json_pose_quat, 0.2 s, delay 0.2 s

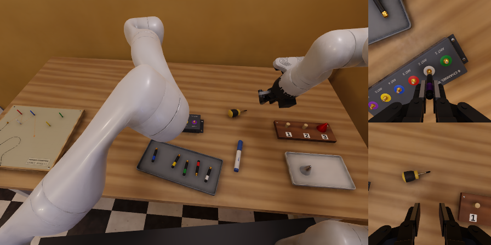R 500 -330 192, 45 0 -89, 1 -100 0, 27. L 565 70 104, 0 0 -100, 68 74 0, 9. Camera 50 -4 670, 61 -4 -79, -7 -100 0
{"right": {"position": [0.500, -0.330, 0.192], "rotation": [0.001, -0.973, -0.005, -0.229], "gripper": 0.027}, "left": {"position": [0.565, 0.070, 0.104], "rotation": [0.000, 0.363, 0.932, 0.000], "gripper": 0.009}}

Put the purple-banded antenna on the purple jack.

{"left": {"position": [0.563, 0.057, 0.116], "rotation": [-0.001, 0.372, 0.928, 0.000], "gripper": 0.006}}
